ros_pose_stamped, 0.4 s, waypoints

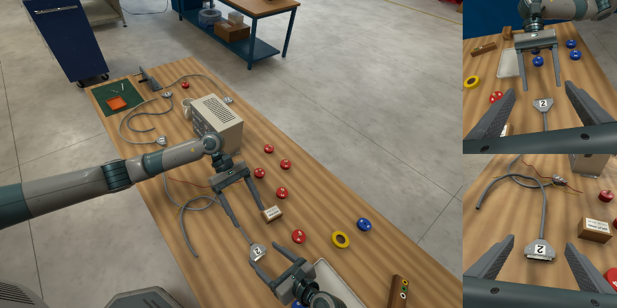R 556 -312 79, 28 74 -61, 93 -36 0, 92. L 594 -212 204, -29 -77 -57, -93 36 0, 90. Camera 300 -311 878, 54 33 -77, 56 -83 4
right_pose: {position: {x: 0.5562, y: -0.3123, z: 0.0790}, orientation: {x: -0.739, y: -0.509, z: -0.364, w: 0.249}}
right_gripper: {position: 0.0920}
left_pose: {position: {x: 0.5942, y: -0.2121, z: 0.2035}, orientation: {x: 0.503, y: -0.731, z: 0.263, w: 0.380}}
left_gripper: {position: 0.0900}

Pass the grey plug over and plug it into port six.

right_pose: {position: {x: 0.5656, y: -0.3005, z: 0.0181}, orientation: {x: -0.740, y: -0.510, z: -0.361, w: 0.248}}
left_pose: {position: {x: 0.5942, y: -0.2122, z: 0.2034}, orientation: {x: 0.503, y: -0.731, z: 0.263, w: 0.380}}
